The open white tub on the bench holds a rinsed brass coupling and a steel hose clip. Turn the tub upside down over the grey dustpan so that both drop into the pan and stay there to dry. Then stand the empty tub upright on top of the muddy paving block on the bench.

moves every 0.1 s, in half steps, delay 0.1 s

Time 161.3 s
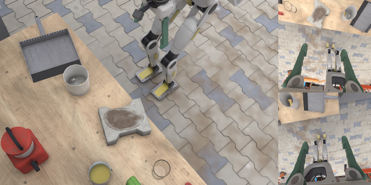C562 R471708511500600500437500577124e470627584 L533703414500600500437500578124e605626427

hold
L496506501502502503500
L489518498503506508500e517508486
L478534495505514516500e531522467
L469548497507520524500e543542445
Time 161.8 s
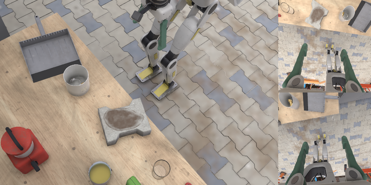C562 R471708511500600500437500577124e470627584 L530707414494600502441495581124e608628423

L462558496508520531500e549566429
L457560497508520533500e551586421
L456562495504520536500e547594426
L455562496503518537500e545596434
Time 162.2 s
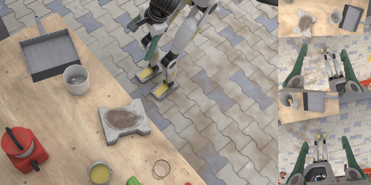C562 R471708511500600500437500577124e470627584 L522719414475596509456481587124e615640411

L456568498500516536500e542596444
L455570496498516537500e541588456
L454578499495516537500e536584464
L454582499494514538500e532582472
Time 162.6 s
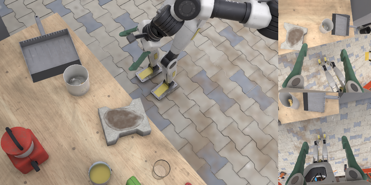C562 R471708511500600500437500577124e470627584 L512734413452587513474472592124e623659400

L452582500493512536500
L455584501489512534500
L454582504487510535500
L454586504486508533500e497574488
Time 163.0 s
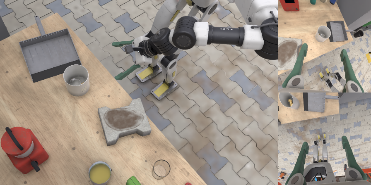C562 R471708511500600500437500577124e470627584 L501755414431571513492474596124e627681393

L453586502483508533500
L453584502483506533500
L455584501482506531500
L455576501480506532500e468580502
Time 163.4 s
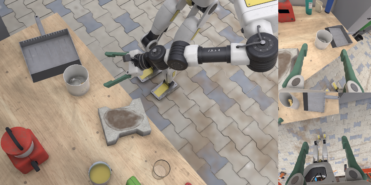C562 R471708511500600500437500577124e470627584 L491773414417555510502486599124e623698392

L461570502481504529500e468578507
L469560504483504525500e472576509
L478544503487504520500e478560510
L487528502493502514500
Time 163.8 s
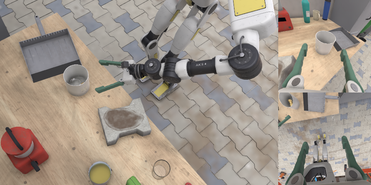C562 R471708511500600500437500577124e470627584 L484786415409540507507498600124e617713394

L494512502496502508500
hold
hold
L497502499
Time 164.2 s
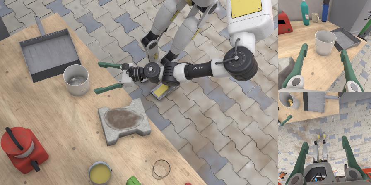C562 R471708511500600500437500577124e470627584 L483787415407537507508500600124e616715394

L485508503
L469514504
L448524505
L432530506
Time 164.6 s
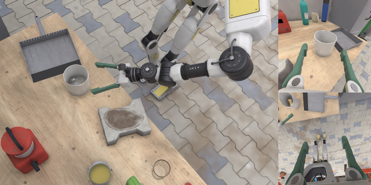C562 R471708511500600500437500577124e470627584 L478789415407537507508500600124e613717395

L431530507e431526522
L436526504e433520522
L447522504
L459516503
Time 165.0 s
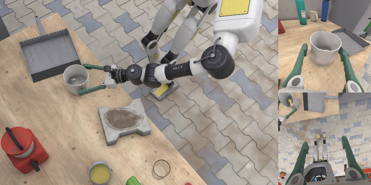C562 R471708511500600500437500577124e470627584 L463796417407537508508500600124e598722400

L472508502
L484506501
L494504502
hold
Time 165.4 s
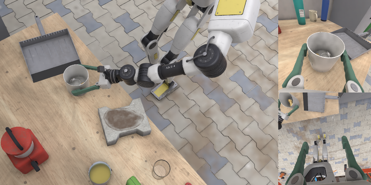C562 R471708511500600500437500577124e470627584 L458798417407537507508500600124e592725403

hold
L501500497500500500479
hold
L500500500
hold
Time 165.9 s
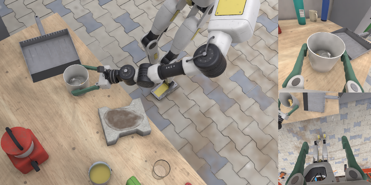C562 R471708511500600500437500577124e470627584 L458798417407537507508500600121e592725403

hold
hold
hold
hold
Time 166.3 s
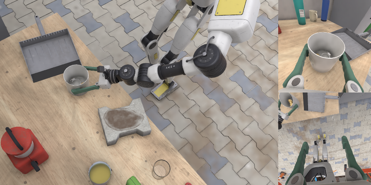C562 R471708511500600500437500577124e470627584 L458798417407537507508500600109e592725403

L500486500500500500494
L500470500
L500442500e510460486
L501426502e512450482
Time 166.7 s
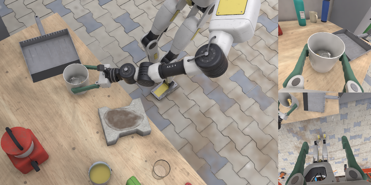C562 R471708511500600500437500577124e470627584 L458794417407537507508500600108e593724402

L500436500e512458485
L501462502e508476490
L500478500
hold
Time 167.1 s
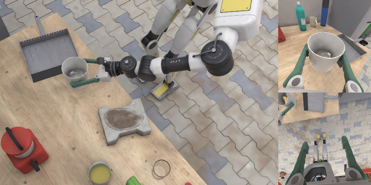C562 R471708511500600500437500577124e470627584 L458782417407537507508500600108e595715399

hold
hold
L493500507495502503500
L484500513489506505500
